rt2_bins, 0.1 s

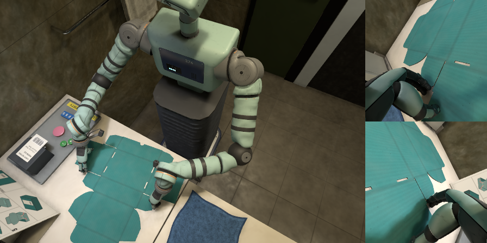R 538 -263 836, -5 -15 -99, 93 34 -10, 81, tips 13 -11 103, 17 89 104, 4 88 105. L 532 114 836, -16 11 -98, -96 21 18, 30, tips 13 -18 104, 19 -61 105, 3 -61 105. Base. Camera 620 286 1757, -43 -24 -87, -45 89 -2

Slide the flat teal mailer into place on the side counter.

0 118 127 128 128 128 122 0 128 128 128 128 127 129 128 129 128 124 127 128 127 129 124 164 128 128 128 128 128 128 128 128 128 128 128 128
